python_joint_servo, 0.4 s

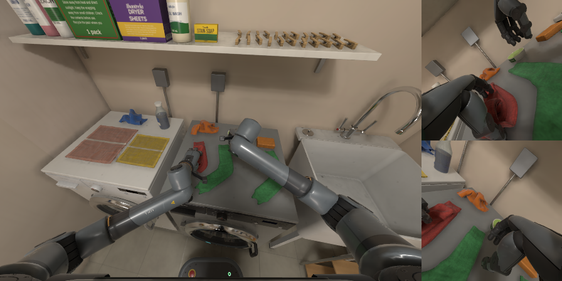R joints 31 36 -43 108 19 -79 54, 599 -108 958, 0 1 -100, 100 2 0, 37, tips 16 20 123, 26 74 125, 6 74 125, -15 74 121. L joints 15 38 -55 109 -19 -55 70, 548 71 885, 34 -5 -94, -93 14 -34, 79, tips 17 1 124, 28 -94 125, 6 -94 124, -17 -95 121. Torso joints 720. Base. Head 0 46. Camera 131 0 1477, 70 0 -72, 0 -100 0
right.servo_j([0.547, 0.628, -0.744, 1.886, 0.338, -1.384, 0.944])
right.gripper.move(0.037)
right.move_thumb(0.016, 0.020, 0.123)
right.move_index(0.026, 0.074, 0.125)
right.move_middle(0.006, 0.074, 0.125)
right.move_ring(-0.015, 0.074, 0.121)
left.servo_j([0.262, 0.657, -0.954, 1.907, -0.327, -0.957, 1.217])
left.gripper.move(0.079)
left.move_thumb(0.017, 0.001, 0.124)
left.move_index(0.028, -0.094, 0.125)
left.move_middle(0.006, -0.094, 0.124)
left.move_ring(-0.017, -0.095, 0.121)
torso.move(0.720)
base.move(0.000, 0.000, 0.000)
head.move(0.001, 0.799)

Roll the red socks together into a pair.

right.servo_j([0.546, 0.628, -0.744, 1.886, 0.337, -1.383, 0.944])
right.move_thumb(0.016, 0.020, 0.124)
right.move_index(0.026, 0.073, 0.124)
right.move_middle(0.006, 0.073, 0.125)
left.servo_j([0.177, 0.670, -0.934, 1.881, -0.568, -0.826, 1.350])
left.gripper.move(0.068)
left.move_thumb(0.017, -0.005, 0.124)
left.move_index(0.027, -0.088, 0.125)
left.move_middle(0.006, -0.087, 0.124)
left.move_ring(-0.016, -0.089, 0.121)
